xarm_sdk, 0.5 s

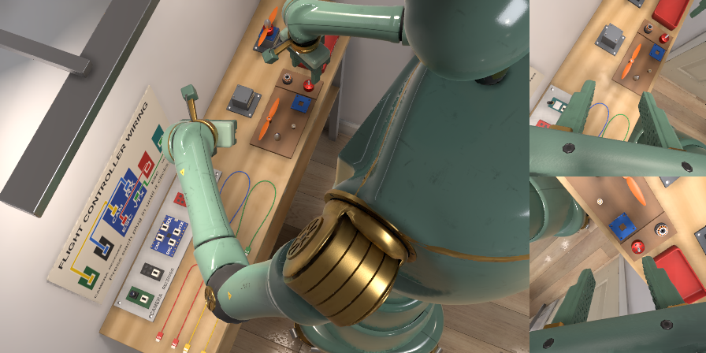R 395 -194 194, -1 -1 -100, 98 -18 -1, 54. L 438 53 273, 23 -52 -82, -85 -53 10, 50. Base. Camera -36 372 1427, 26 -23 -94, -79 -61 -7
right.set_servo_cartesian([395.4, -194.4, 194.0, -179.5, 0.4, 79.8])
right.set_gripper_position(414)
left.set_servo_cartesian([438.1, 52.6, 273.1, 173.3, -34.4, -54.3])
left.set_gripper_position(384)
base.move(0.0, 0.0, 0.0)

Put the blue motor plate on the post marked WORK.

right.set_servo_cartesian([400.8, -185.5, 170.4, -179.3, 0.2, 100.0])
left.set_servo_cartesian([461.7, 46.5, 264.4, 178.6, -43.0, -71.7])
base.move(0.3, 0.0, 0.0)
